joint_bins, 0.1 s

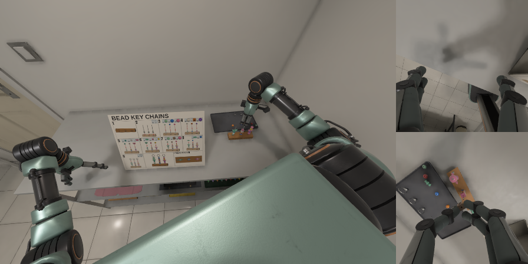R joints 5 58 106 59 -103 -119, 424 -462 937, 0 -1 -100, -68 73 -1, 4, tips 0 -12 146, 12 11 147, -12 7 146. L joints 23 17 90 17 -113 90, 522 340 876, 0 0 -100, 0 -100 0, 126, tips 0 75 145, 12 -74 147, -12 -74 147. Torso joints 734. Base. Camera 118 -32 1486, 52 -26 -81, -44 -90 0

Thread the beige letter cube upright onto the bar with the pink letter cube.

127 127 128 127 128 128 0 128 128 128 128 128 128 128 128 128 128 128 128 128 128 128 255 128 128 128 128 128 128 128 128 128 128 128 128 128
